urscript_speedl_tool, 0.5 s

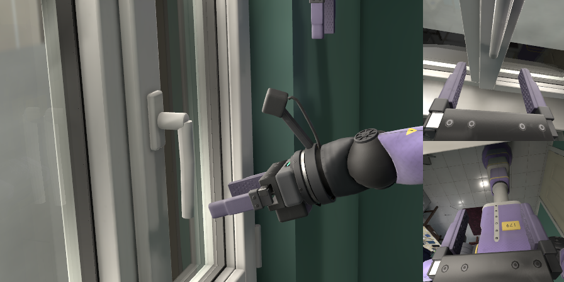R 170 104 1102, 0 100 0, 36 0 93, 68. L 11 272 801, -90 31 30, 32 0 95, 68. Camera 1699, -1 24 97, 100 4 0

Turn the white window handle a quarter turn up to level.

speedl(in_tool([-0.001, 0.001, 0.000, 0.00, 0.00, 0.00]), a=5) # right
rq_move(0) # right
speedl(in_tool([0.009, 0.005, 0.050, 0.00, 0.00, 0.00]), a=5) # left
rq_move(98) # left
